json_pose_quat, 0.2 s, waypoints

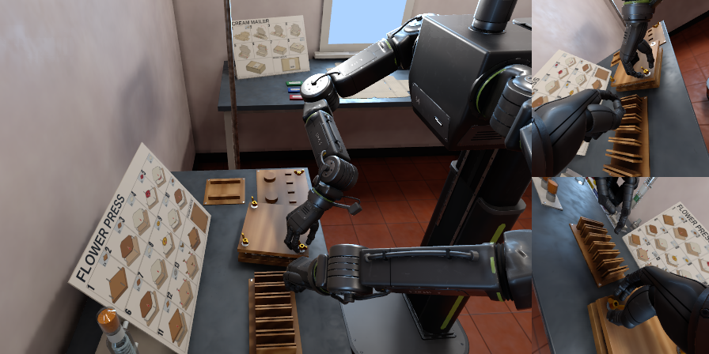R 433 146 75, 0 -2 -100, 89 45 -1, 25, tips 13 21 105, 20 58 105, 5 58 106, -9 34 54, -18 34 49. L 454 310 123, 0 0 -100, -54 84 0, 0, tips 28 -66 79, 24 -93 101, 4 -33 54, -8 -32 50, -18 -31 46. Base. Camera 564 720 736, -6 -79 -61, -100 7 0
{"right": {"position": [0.433, 0.146, 0.075], "rotation": [0.007, 0.524, 0.852, -0.009], "gripper": 0.025, "thumb": [0.013, 0.021, 0.105], "index": [0.020, 0.058, 0.105], "middle": [0.005, 0.058, 0.106], "ring": [-0.009, 0.034, 0.054], "little": [-0.018, 0.034, 0.049]}, "left": {"position": [0.454, 0.310, 0.123], "rotation": [0.000, -0.283, 0.959, 0.001], "gripper": 0.000, "thumb": [0.028, -0.066, 0.079], "index": [0.024, -0.093, 0.101], "middle": [0.004, -0.033, 0.054], "ring": [-0.008, -0.032, 0.050], "little": [-0.018, -0.031, 0.046]}, "base": [0.000, 0.000, 0.000]}

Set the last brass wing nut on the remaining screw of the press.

{"right": {"position": [0.433, 0.146, 0.101], "rotation": [0.004, 0.523, 0.852, -0.007], "index": [0.020, 0.058, 0.106], "ring": [-0.009, 0.034, 0.055]}, "left": {"position": [0.455, 0.310, 0.123], "middle": [0.005, -0.033, 0.054], "ring": [-0.008, -0.031, 0.050], "little": [-0.018, -0.031, 0.047]}, "base": [0.000, 0.001, 0.000]}
